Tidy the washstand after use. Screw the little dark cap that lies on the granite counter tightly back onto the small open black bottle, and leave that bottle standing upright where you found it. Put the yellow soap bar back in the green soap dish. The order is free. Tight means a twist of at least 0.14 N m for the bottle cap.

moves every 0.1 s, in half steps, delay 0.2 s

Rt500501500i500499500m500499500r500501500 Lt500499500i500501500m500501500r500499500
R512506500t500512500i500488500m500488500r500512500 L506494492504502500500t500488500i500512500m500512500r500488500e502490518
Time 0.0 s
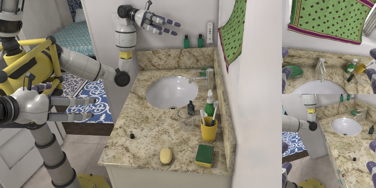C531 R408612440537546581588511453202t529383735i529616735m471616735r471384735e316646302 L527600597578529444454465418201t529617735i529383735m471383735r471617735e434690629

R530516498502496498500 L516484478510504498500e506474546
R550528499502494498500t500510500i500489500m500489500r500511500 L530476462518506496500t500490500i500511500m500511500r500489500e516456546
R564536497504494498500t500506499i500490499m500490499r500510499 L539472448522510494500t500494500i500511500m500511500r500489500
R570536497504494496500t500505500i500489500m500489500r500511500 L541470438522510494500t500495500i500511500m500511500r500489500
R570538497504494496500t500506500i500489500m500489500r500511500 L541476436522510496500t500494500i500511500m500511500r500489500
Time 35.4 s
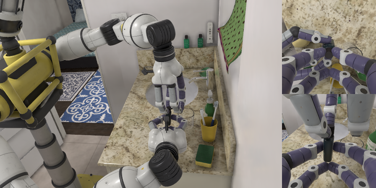C531 R508668454511526596599502488016t530479734i529520732m471507734r471489734e388685358 L515647455508600494541502591011t532518733i529480734m471492734r471511733e449584559

Rt500507498i501490497m500489496r500511496 Li502539481
Rt500499500i500501500m500501500r500499500 Li503539481
Rt500497499i500503500m500503500r500497500 Lt498474487i503539480
Rt499496499i500505500m500505499r500495499 Li503539480
Rt499484499i500518501m500525500r500479500 Lt499476488i503537482m500535480r500465481
Rt499481499i500524501m500527500r500477500 Lt499481491i503529487m500528485r500472486
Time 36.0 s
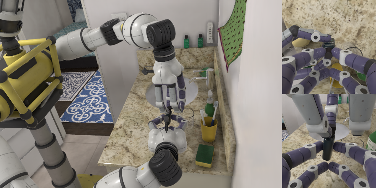C531 R508668454511526596599501488021t531476735i529523733m471510735r471486734e388685358 L515647455508600494541502591011t530517734i529480734m471492734r471511733e449584559

Rt499490500i500523501 Lt499487494i503521491m500521490r500480491
Rt499500500i500507501m500510500 Lt500489496i503518493m500518492r500483493
Ri500494500 Lt500488495i503518493
Rt500502500i500490500 Li503518493r500483492
Ri500493500 Li503518493
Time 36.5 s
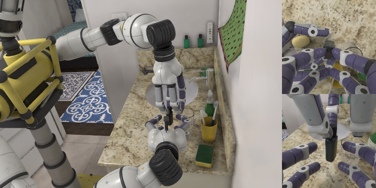C531 R508668454510527596599501489062t529460734i529548734m471537734r471463734e389685359 L515647455508600494541502591012t529518734i529480734m471492734r471511734e449584559

R500500496 L500500504i503518493
R498494480 L500498522i503518493
R494488460 L500494542500496500500i503518493
R489482440 L503492564498482500500t500486494i503520492m500520490r500481491
R483480426 L507492580498468502500t500483493i503524490m500524488r500477489e519488582
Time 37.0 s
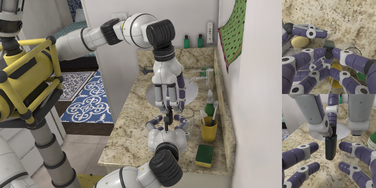C531 R508668452510527596599501489051t529462734i529538734m471537734r471462734e388684358 L515647457508600495541502591013t529519734i529480734m471492734r471512734e450584562

R479478418 L513494582500456502500t500480491i503528488m500528485r500473486e511484570
R475478418 L515496572502446502500t500477490i502531486m500532483r500469484e505490552
R471480422 L513498558502444504500t500475488i502535483m500535480r500466481e502492532
R467482420500500500500 L515500554502442502500t500473486i502539480m500539477r500462478e500490522
R461482422500502500500 L513500548502442502500i502539480e500492514
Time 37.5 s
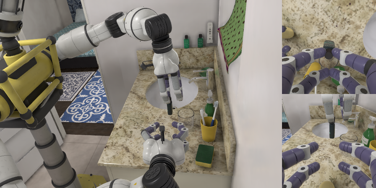C531 R502661430511527596599500488051t529462734i529538734m471537734r471462734e381680346 L518645478512599497504502600011t529518734i529480734m471492734r471511734e454580584

R459480422500504500500 L512500544502444502500i502539481r500462479e500492508
R457480424500506500500 L514500540504442500500t500474487i502539480e498492502
R457484426500506502500 L514504538504442500500i502539481e498494498
R457482428500506502500 L510504532504444500500i502539481e498496494
R457484428500506500500 L510504530504446500500i502539481e498498490
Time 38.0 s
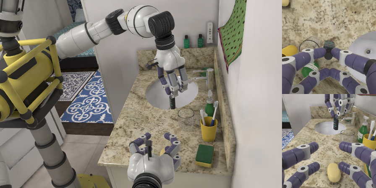C531 R491656409517527595598500483050t529462734i529538734m471537734r471462734e367679333 L522646491511599504450502586010t529517733i529480734m471492734r471511733e454578588

R455482426502506500500 L510506528504444500500i502539480e498498488
R459482428502504500500 L512508526504444502500i502539480e496498484
R467484436500502500500 L512510524504444502500i502539481
R473488448 L514510522504444500500i502539481
R482492462500500502500 L514510518502446500500i502539481
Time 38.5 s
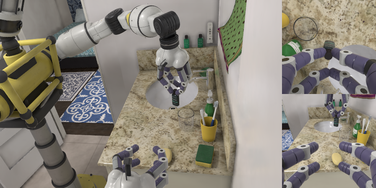C531 R480651389524527593597500476050t529462734i529538734m471537734r471462734e352676323 L525648499506599511412500547010t529517733i529480734m471492734r471511733e453578586

R488494472 L514514516502444500500i502539480
R494496488 L516518512504444500500i502539480e498510472
L520522510504444500500i502539480e498512464
R500500500 L532532506504448500500i502539481
L538544502502458500500i502539481
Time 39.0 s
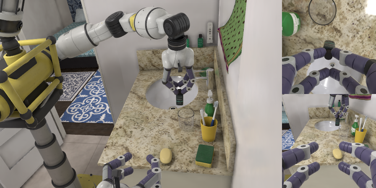C531 R476650381524527593597500475050t529462734i529538734m471537734r471462734e349674321 L528651504499599514400499500010t529517733i529480734m471492734r471511733e454581581

L540546496502476498500i502539480
L534542494i502539480
L524534490i502539480
L518526492i502539480
L510512496i502539480
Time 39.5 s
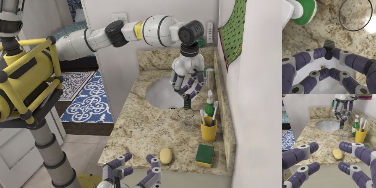C531 R476650381524527593597500475050t529462734i529538734m471537734r471462734e350674321 L537662504491599514406497467010t529517733i529480734m471492734r471511733e453592564

L504500498i502539480
Lt500477489i502536482m500535480r500465481
L502500500500500498500t500482492i502529487m500528485r500472486
Lt500487495i502521492m500521490r500480491
L500500500t500489496i502518493m500518492r500483493
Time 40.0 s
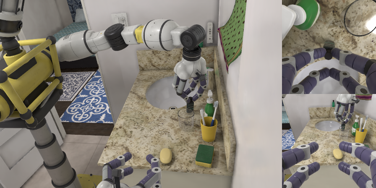C531 R476649381524527593597500475050t529462734i529538734m471537734r471462734e350674321 L539665503493599515405499468010t529517733i529480734m471492734r471511733e452593563

L500504498i502518493
L500508496500500498500i502518493r500483492
L500512496500500496500i501518493
L500512498i501518493
L500510498t500486494i501520492m500520490r500481491
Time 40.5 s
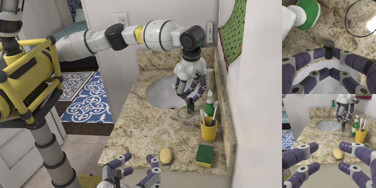C531 R476650381524527593597500475050t529462734i529538734m471537734r471462734e350674321 L539666503494599515405500468012t529518734i529480734m471492734r471512734e453593564

L500510498498500498500t500487495i501519493m500519491r500482492
Lt500488495i501518493m500518491r500483492
L500500502500500500500t500491496i501513495m500514494r500487494
Lt500497499i500505498m500505498r500495498
Lt500501500i500499500m500499500r500501500
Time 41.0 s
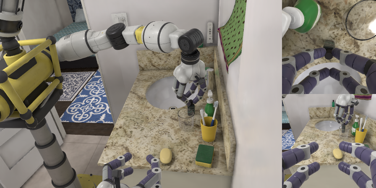C531 R476650381524527593597500475050t529462734i529538734m471537734r471462734e350674321 L539668502497599515405502468012t529518734i529480734m471492734r471512734e454593568

Lt500503500i500497500m500497500r500503500
Lt500505500i500495500m500495500r500505500
Lt500516500i500484500m500478500r500518500
Lt500513500i500486500
Lt500507500i500494500m500483500r500514500
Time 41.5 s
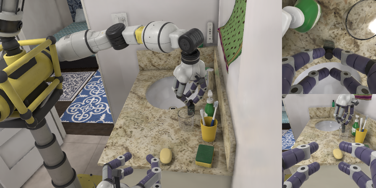C531 R476650381524527593597500475050t529462734i529538734m471537734r471462734e350674321 L539669502496599515405502468021t529523735i529476734m471488734r471516734e454594567

hold
hold
hold
hold
L496480498t500512500i500488500m500488500r500512500
L490458494t500516500i500484500m500484500r500516500e492472500
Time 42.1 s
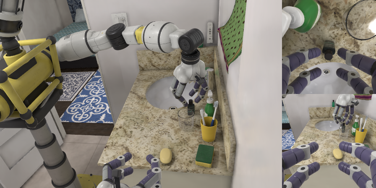C531 R476650381524527593597500475050t529462734i529538734m471537734r471462734e350674321 L539669502496599515405502468040t529533735i529467734m471468735r471533734e454594567

L476438478498502500500e490460494
L464432458496504500500
L457444438492506500500
L449458425486510500500m500499500
L449476419480514500500e502484522
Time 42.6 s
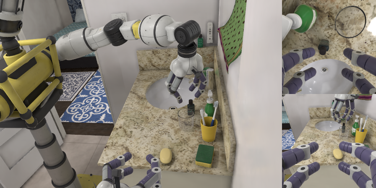C531 R476650381524527593597500475050t529462734i529538734m471537734r471462734e350674321 L533655495498599513405502470071t529549735i529452734m471452735r471548734e451585566

L449486413476518500500e504488524
L449496407472518502500e508502524
L451504405470518502500e512514522
L455514412472518502500e512526522
L455520410470520502500e514530518
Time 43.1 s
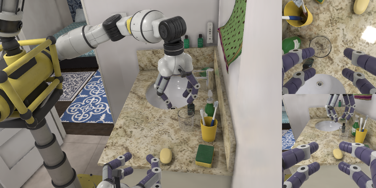C531 R476650381524527593597500475050t529462734i529538734m471537734r471462734e350674321 L519650470500600494401499484072t529549735i529451734m471452735r471548734e452582571

L459524408470518502500e512534514
L459528406472518500500
L459536406474518500500
L461542408474516500500
L471546418478512500500e506548486
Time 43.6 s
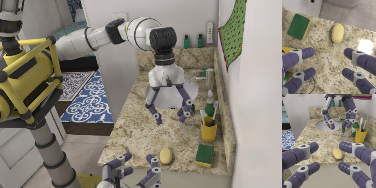C531 R476650381524527593597500475050t529462734i529538734m471537734r471462734e350674321 L507655444498596472400499502072t529549735i529451734m471452735r471548734e454591570

L475548426482508500500e502542480
L483544438488504500500e498538480
L489542452492502500500e498534476
L494534466494502500500e496522486
L498526478e498516492
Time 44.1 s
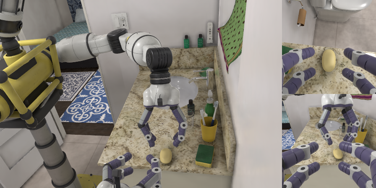C531 R476650381524527593597501475050t529462734i529538734m471537734r471462734e350674321 L500666425495592460401499511072t529549735i529451734m471452735r471548734e454600564

L502516490
hold
hold
hold
hold
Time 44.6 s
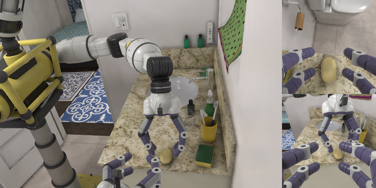C531 R476649381524527593597500475050t529462734i529538734m471537734r471462734e350674321 L499671419494591458401499512072t529549735i529451734m471452735r471548734e453604560

hold
L498518498
L500536498
L500546498
L500544500
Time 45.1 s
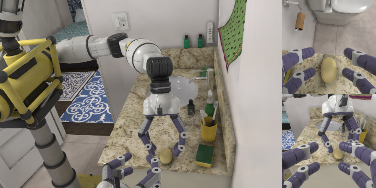C531 R476649381524527593597500475050t529462734i529538734m471537734r471462734e350674321 L499674419494591458401499512072t529549735i529451734m471452735r471548734e453606560

L498536500
L500526500
L500512500
hold
hold
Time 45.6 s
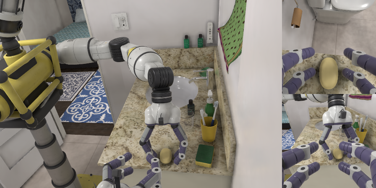C531 R476650381524527593597500475050t529462734i529538734m471537734r471462734e350674321 L499683419494591458401499512072t529549735i529451734m471452735r471548734e454611561

hold
hold
L502504502t500495500i500505500m500505500r500495500
hold
Lt500495500i500505500
L500504500500498500500t500495500i500505500m500505500r500495500
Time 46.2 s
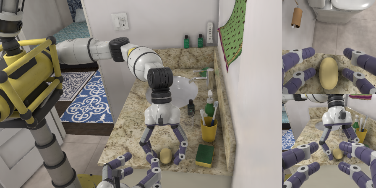C531 R476650381524527593597500475050t529462734i529538734m471537734r471462734e350674321 L499683419495591458401500512065t529545735i529454734m471453734r471546734e454611561

Lt500495500i500505500m500505500r500496500
Lt500495500i500505500m500505500r500496500
Lt500495500i500505500m500505500r500496500
Lt500495500i500505500m500505500r500496500
Lt500495500i500505500m500505500r500496500
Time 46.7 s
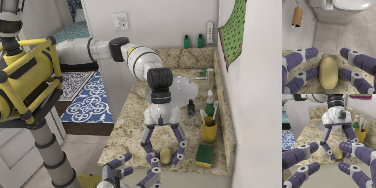C531 R476650381524527593597500475050t529462734i529538734m471537734r471462734e350674321 L499683419495591458401500511052t529539735i529461734m471458734r471542734e454611561

Lt500495500i500505500m500505500r500496500
Lt500495500i500505500m500505500r500496500
Lt500495500i500505500m500505500r500496500
Lt500495500i500505500m500501500r500501500
Lt500495500i500504500m500500499r500501500
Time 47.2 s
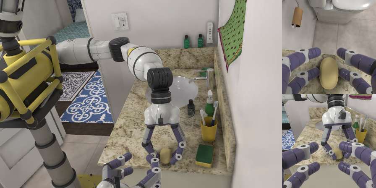C531 R476650381524527593597500475050t529462734i529538734m471537734r471462734e350674321 L499683419495591458401500511036t529531735i529468734m471462735r471538734e454611561

Lt500495500i500504500m500499500
Lt500495500i500504500
Lt500495500i500504500
Lt500495500i500504500
Lt500495500i500504500
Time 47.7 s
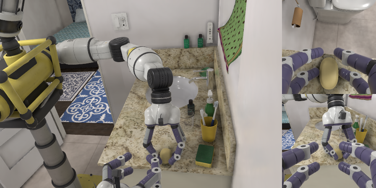C531 R476650381524527593597500475050t529462734i529538734m471537734r471462734e350674321 L499683419495591458401500511022t529523735i529474734m471462734r471538734e454611561

Lt500495500i500504500
Lt500495500i500504500
Lt500495500i500504500
Lt500495500i500505500
Lt500495500i500505500
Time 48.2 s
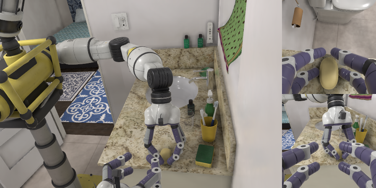C531 R476650381524527593597500475050t529462734i529538734m471537734r471462734e350674321 L499683419495591458401500511009t529515735i529480734m471462734r471538734e454611561

Li500505500
Li500505500
Li500505500
Li500505500
Lt500497498i500503498m500503499r500497499
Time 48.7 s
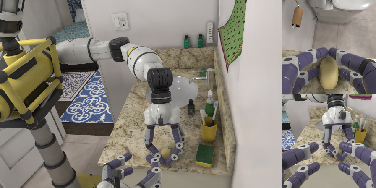C531 R476650381524527593597500475050t529462734i529538734m471537734r471462734e350674321 L499683419495591458401500511000t529510735i529486735m471462734r471538734e454611561

Lt500496498i500503497m500504499r500496499
Li500503497
Li500504498
Li500504499
hold
hold
hold
hold
hold
hold
Lt500498499
hold
hold
Li500503498
Li500503499
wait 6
L500502502500502500500
L500496504500506498500
L498486508500510494500e502482510
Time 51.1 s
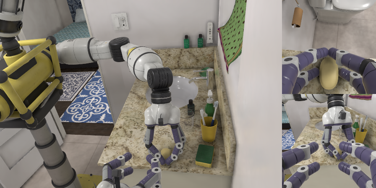C531 R476650381524527593597500475050t529462734i529538734m471537734r471462734e350674321 L499684419495591458401500511000t529509734i529487734m471463734r471538734e454611561

L498472512500514490500
L498460516502520488500i500503499
L498452520502526486500
L498450524504528484500
L500448530506530482500
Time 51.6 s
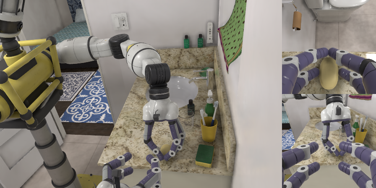C531 R476649381524527593597500475050t529462734i529538734m471537734r471462734e350675321 L499678422497591459403508523000t529509734i529487734m471463734r471537734e455606564

L502446534508530482500t500499500
L504444536510530484500t500499500e496454514
L504444540510532484500t500499499
L506444542512532482500t500498499
L508450546514530482500
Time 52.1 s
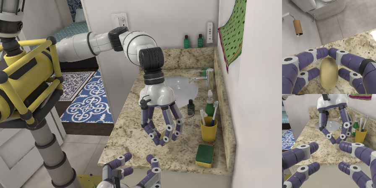C531 R476650381524527593597500475050t529462734i529538734m471537734r471462734e350674321 L499664430503593464416522550000t529509734i529487734m471463734r471538734e455597570

L511450548516528484500
L513448554518528484500e490452510
L513448556518528484500e490450510
L515450560520528484500e490454512
L517454562522528486500e490460508
